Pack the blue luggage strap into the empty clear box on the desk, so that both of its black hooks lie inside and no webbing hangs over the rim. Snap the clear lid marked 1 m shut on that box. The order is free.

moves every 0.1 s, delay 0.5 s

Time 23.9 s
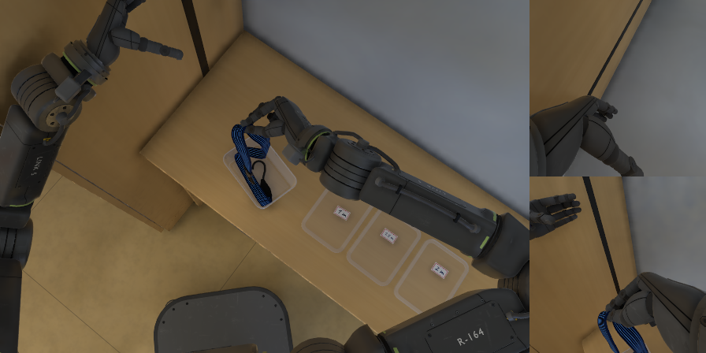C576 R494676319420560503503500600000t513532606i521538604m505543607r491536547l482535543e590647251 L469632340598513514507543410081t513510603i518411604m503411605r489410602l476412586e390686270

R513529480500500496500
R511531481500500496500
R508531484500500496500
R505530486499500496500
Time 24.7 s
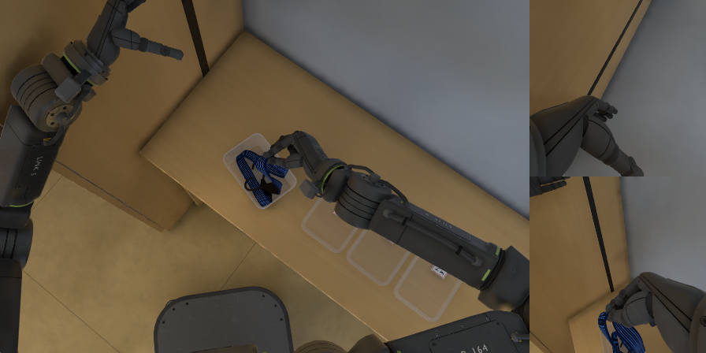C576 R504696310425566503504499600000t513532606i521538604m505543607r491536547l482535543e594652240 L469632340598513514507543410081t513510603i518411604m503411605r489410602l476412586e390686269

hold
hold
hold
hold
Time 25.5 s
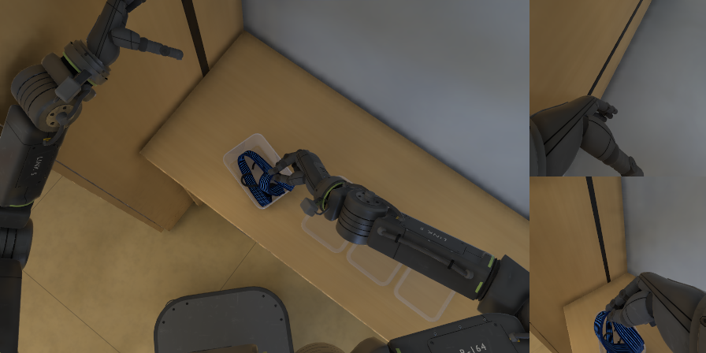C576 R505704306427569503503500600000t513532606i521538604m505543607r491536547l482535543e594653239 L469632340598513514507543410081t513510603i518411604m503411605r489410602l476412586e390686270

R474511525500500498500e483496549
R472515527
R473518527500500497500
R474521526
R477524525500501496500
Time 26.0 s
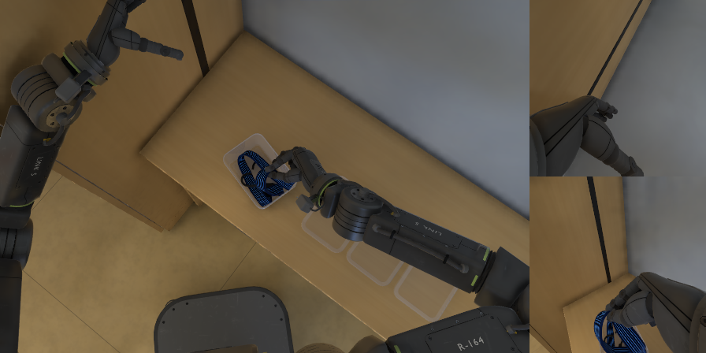C576 R502706310428569503503500600000t513532606i521538604m505543607r491536547l482535543e592653248 L469632340598513514507543410081t513510603i518411604m503411605r489410602l476412586e390686270

R479527524501501496500
R483530520501501495500
R487531516500500494500
R491525510500500495500e481508519
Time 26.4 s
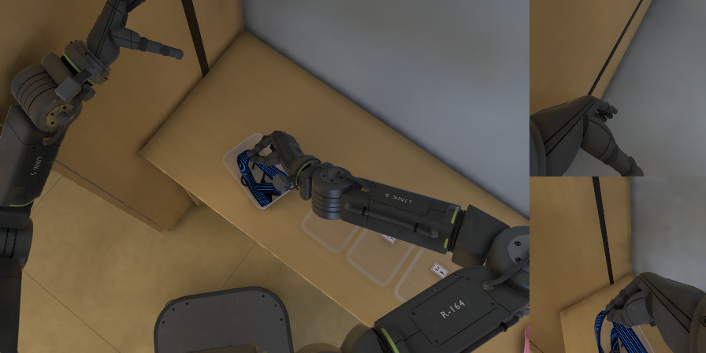C576 R493711319429571502503500600000t513532606i521538604m505543607r491536547l482535543e584653264 L469632341598513514508543410081t513510603i518411604m503411605r489410602l476412586e390686269

R494518506500500496500e487504513
hold
hold
R500500499
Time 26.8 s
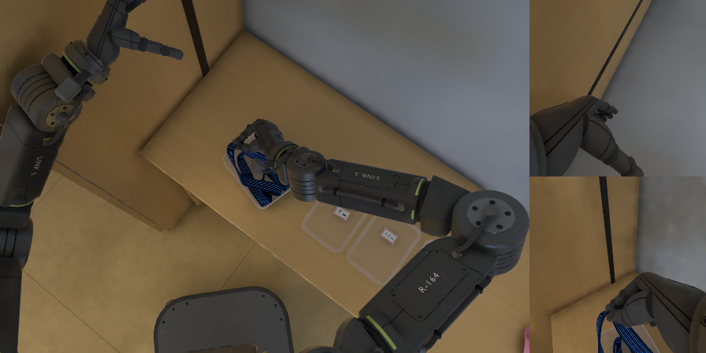C576 R486721328433574502503500600000t513532606i521538604m505543607r491536547l482535543e575658274 L469632341598513514507543410081t513510603i518411604m503411605r489410602l476412586e390686269

hold
hold
hold
R500503498500500498500
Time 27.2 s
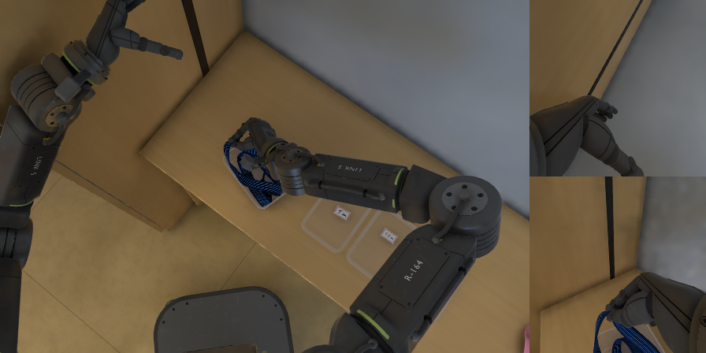C576 R484728330436577502503500600000t513532606i521538604m505543607r491536547l482535543e572659278 L469632341598513514507543410081t513510603i518411604m503411605r489410602l476412586e390685269

R501508497500500497500
R503516495500500494500
R504523493500500491500
R505527492500500489500
R505529493500500489500
R504529493499500489500e487507510
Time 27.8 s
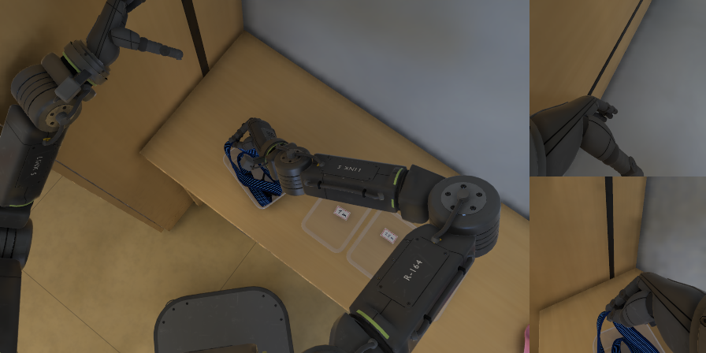C576 R484728330437578502503500600000t513532606i521538604m505543607r491536547l482535543e571660278 L469632340598513514507543410081t513510603i518411604m503411605r489410602l476412586e390685269

R503528495499500489500e485507511
R502522497500501491500e487504510
R502516498500500493500e490504507
hold
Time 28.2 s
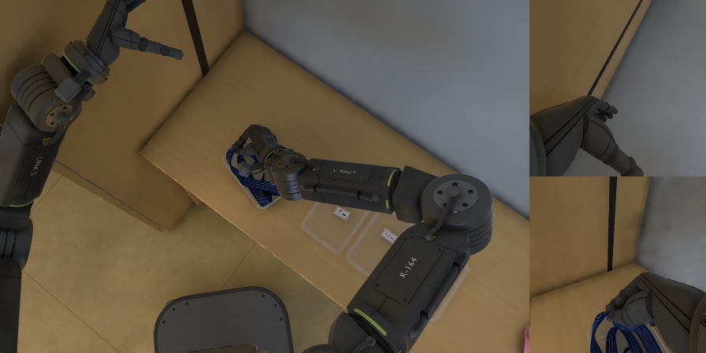C576 R486737328445584502503499600000t513532606i521538604m505543607r491536547l482535543e569663279 L469632340598513514507543410081t513510603i518411604m503411605r489410602l476412586e390685269

hold
R500500499
R499500499
hold
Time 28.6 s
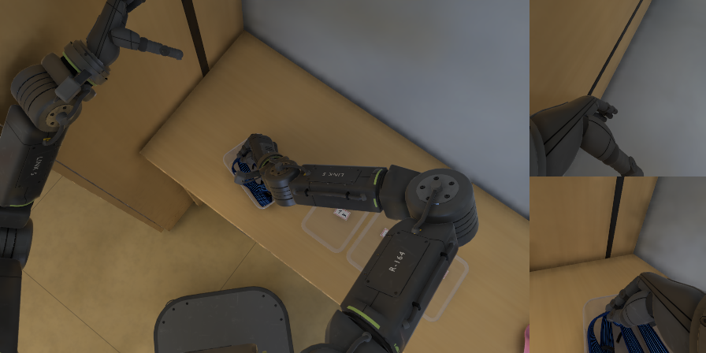C576 R488746327455589502504500600000t513532606i521538604m505543607r491536547l482535543e565665282 L469632341598513514507543410081t513510603i518411604m503411605r489410602l476412586e390686269

hold
Rt501516494i497498499m499494496r500500501l500500501
Rt500502498i499508501m500504498r500499505l501498503
Rt500492499i499515501m500511498r501497506l501498506
Rt501490499i501517501m501512499r500499506
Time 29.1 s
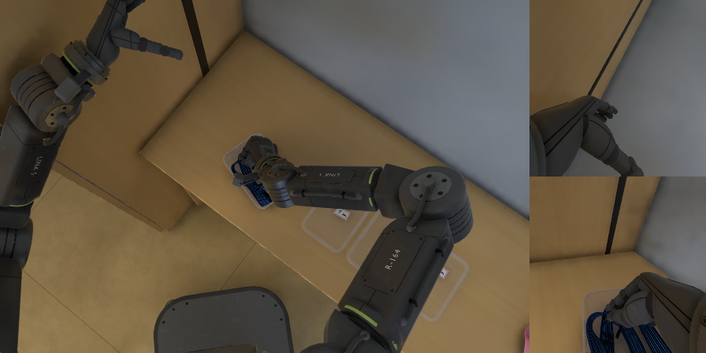C576 R488748327457590502503500600000t513532606i521538604m505543607r491536547l482535543e564665283 L469632340598513514507543410081t513510603i518411604m503411605r489410602l476412586e390686269

Ri500514499
Rt500496500i500507499m500504500r500500503
Ri499501500m500501500l500500501
R500498499i500499500
R500494499
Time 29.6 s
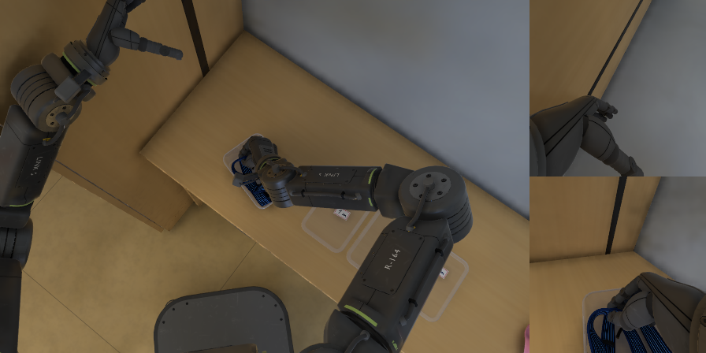C576 R488748327457590502503500600011t512527604i520549606m505552605r492534553l482533548e564665283 L469632340598513514507543410081t513510603i518411604m503411605r489410602l476412586e390686269

R500488499
R499478499
R500469499t500498500i500502500m500502500
R502463497e510477496
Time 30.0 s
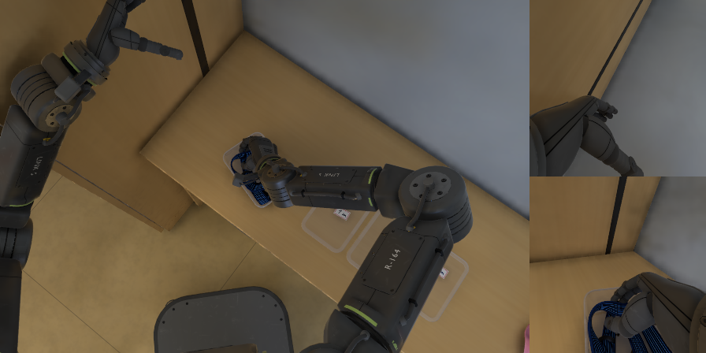C576 R488748327457590502503500600020t512523604i520556605m505556605r492534555l482533550e564665283 L469632340598513514507543410081t513510603i518411604m503411605r489410602l476412586e390686269

R506462495t500497500i500503500m500503500e511475494
R507468494
R506478494
R503488496
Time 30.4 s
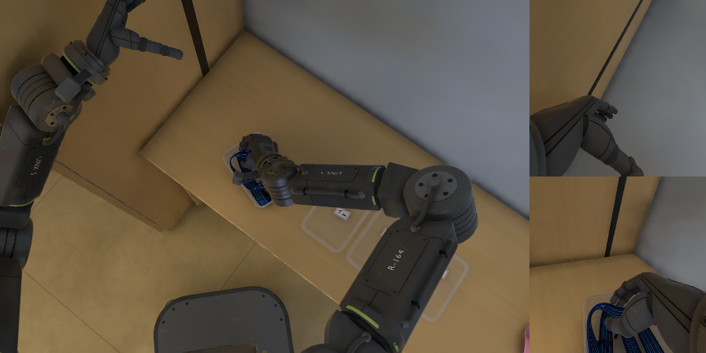C576 R488742327457590502503500600020t512523604i520556605m505556605r492534556l482533550e566661282 L469632340598512514507543410081t513510603i518411604m503411605r489410602l476412586e390686269

R501495498
hold
hold
R503500497501499499500t500499500i500502500m500501500
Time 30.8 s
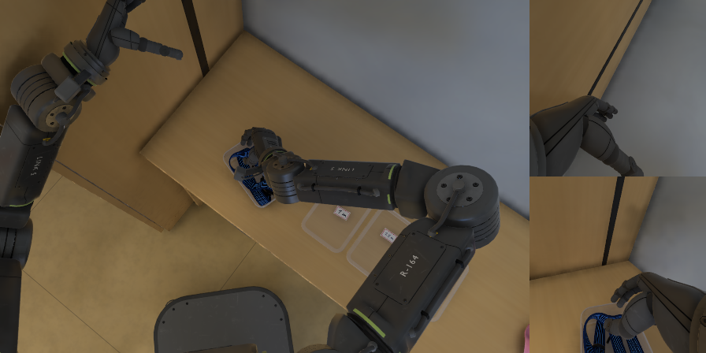C576 R490730325457590502503500600026t512520604i520558605m505559605r492534556l482533550e571654279 L469632340598512514507543410081t513510603i518411604m503411605r489410602l476412586e390686269

R508500494501496498500t500497500i500503500m500502500
R517502489502491496500t500495500i500505500m500504500e515500485
R524503484503487495500t500497500i500502500m500502500e521502477
R530504480503483493500t500494500i500506500m500507500e526502470
R534504478504481492500t500498500i500502500m500502500e526502466
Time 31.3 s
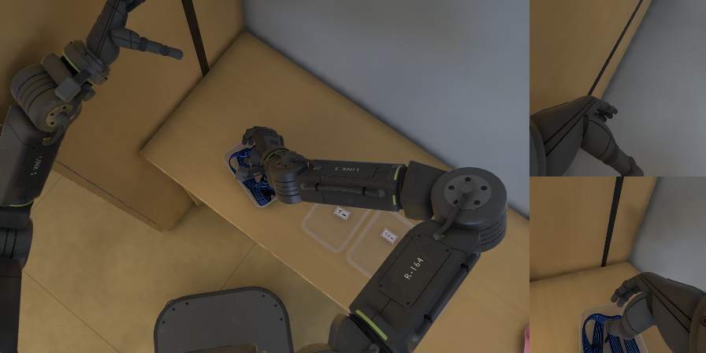C576 R491729325457590502503500600026t512520604i520559605m505559605r492534556l482533550e571653279 L469632341598513514507543410081t513510603i518411604m503411605r489410602l476412586e390686269

R535504478504480492500t500493500i500507500m500507500e526502463
R535505478504480492500t501498500i500502500m500501500e523502463
R535505478504480492500t501493500i500506500m500507500e520501464
R535505477504479492500t500498500i500501500m500502500e518497465
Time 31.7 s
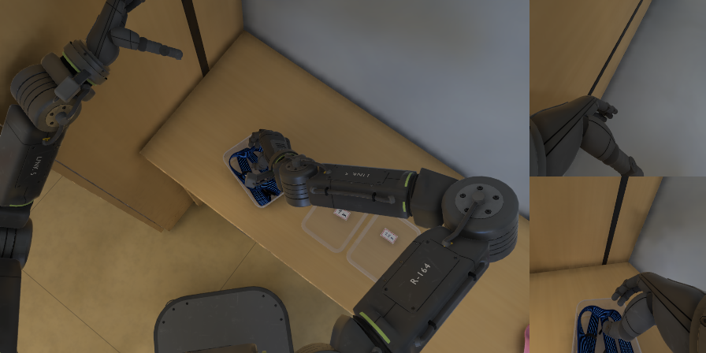C576 R497730321462592500492497600034t512516604i520563605m505562605r492534556l482533550e578654272 L468632340598513514507543410081t513510603i518411604m503411605r489410602l476412586e390686269

R535505477504479491500t500493500i500506500m500507500e515498466
R534505477504479491500t500498500i500502500m500501500e513499466
R534505478504479491500t500493500i500507500m500506500e511501466
R534505477504479492500t500498500i500502500m500502500
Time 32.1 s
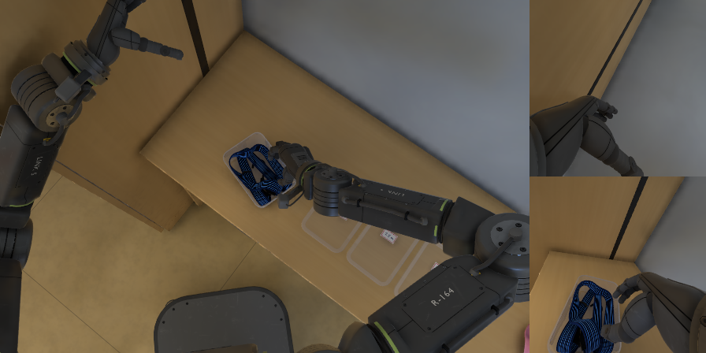C576 R510732314471596496468494595044t512511604i520568605m505568605r492534556l482533550e587654258 L469632340598513514507543410081t513510603i518411604m503411605r489410602l476412586e390686269

R535507477504479492500t500493500i500507500m500507500
R534511477504480492500t500498500i500502500m500503500
R530521479504482492500t500493500i500507500m500507500
R524530483503485494500t500489499i500510499m500511500
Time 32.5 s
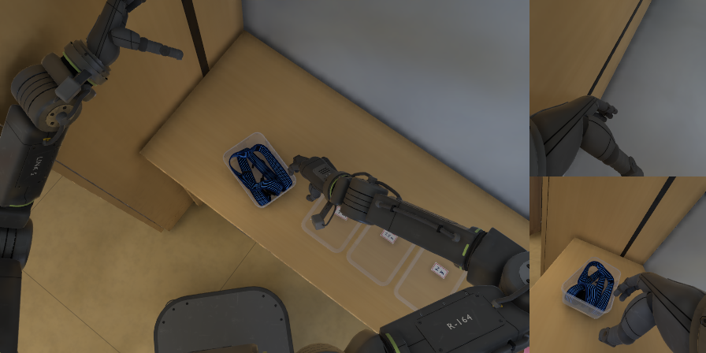C576 R523734306482598495445494584054t513506605i520573605m506573605r492534556l482533550e592654245 L469632340598513514507543410081t513510603i518411604m503411605r489410602l476412586e390686269

R516531489502491496500i500510499m500511500
R508525495
R502514498
R499505499500499499500
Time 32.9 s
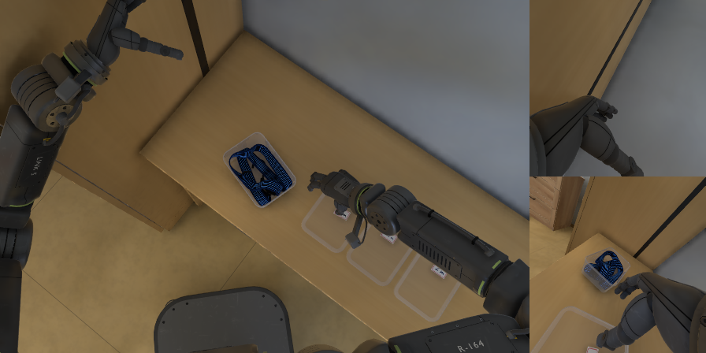C576 R536738299493600497427497568065t513501605i520578605m506578605r492534556l482533550e595654236 L469632340598513514507543410081t513510603i518411604m503411605r489410602l476412586e390686269

R499500499 L499499498
hold
hold
hold
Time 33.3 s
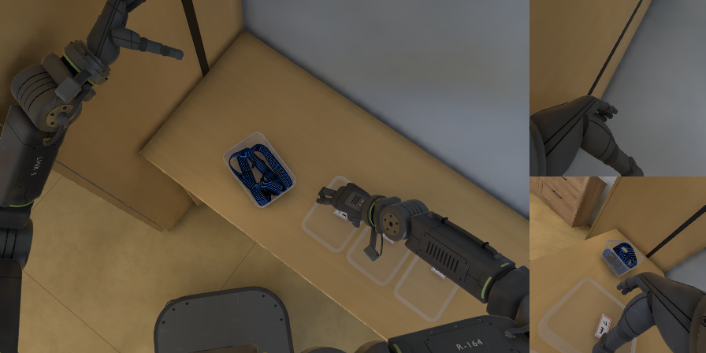C576 R542748296497600499420498560081t512490603i520589604m506589605r492534556l482533550e594655239 L469632341598513514507543410081t513510603i518411604m503411605r489410602l476412586e390686269

Rt500497499i499504498m500501499r500500501
Rt500490495i499511494m499507496r499501512l500499506
Rt499484491i498517490m498513492r498520535l499505524
Rt499484488i498518488m498515490r495556538l495533537
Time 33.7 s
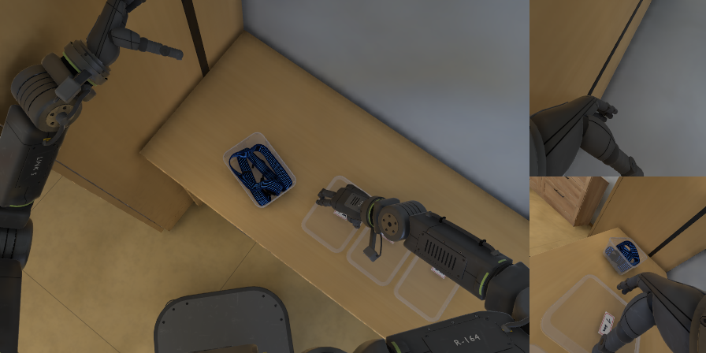C576 R542748295498600499419499559081t512490603i520589604m506590605r492534556l482533550e594655239 L469632341598513514507543410081t513510603i518411604m503411605r489410602l476412586e390686269

Rt498488490i499514489m499515489r499570521l492567519
Ri499510491r500559499l491565499
Rt501497497i500506493l497542483
Ri500501498r501512494l500515487
R499500499t502502502i500495503m500497503r500500501l502502497
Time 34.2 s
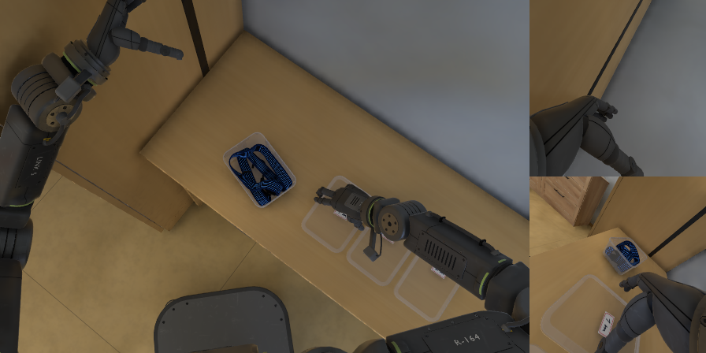C576 R542748295498600499419499559081t512475595i518602598m504601598r490550590l481538574e594655239 L469632340598513514507543410081t513510603i518411604m503411605r489410602l476412586e390686269

R499504499t501502501i500496502m500499500r500498502
R500509499t500504503i500496503m500498501
R500515500t500502502i500501500
R501519500t500502502i500499501m500498501
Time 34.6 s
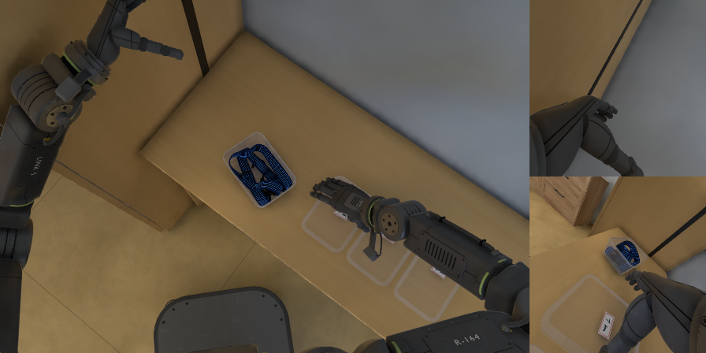C576 R542748296498600499419499559081t512469589i518611589m504611591r490609589l473603572e594655239 L469632341598513514507543410081t513510603i518411604m503411605r489410602l476412586e390686269

R500517501t500499500m500499502
R499512500t500501500i500497501m499500500
R496506501t500504503i500496503m500499501
R494502503t500501500i500501500m500499500e497505505
